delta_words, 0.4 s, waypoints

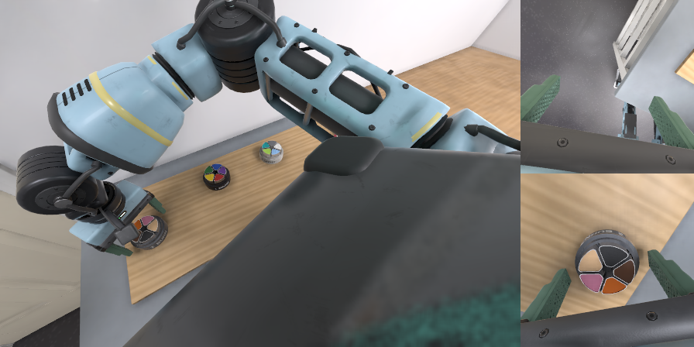R -271 404 131, 0 100 0, -40 0 -92, 96. L -386 253 -141, 1 100 0, 70 0 72, 110. Base. Head -46 54. Camera 1251, 0 81 58, 100 0 0

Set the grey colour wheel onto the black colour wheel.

R down 14 tipaway 0 L right 0 tipaway 0 B500500500
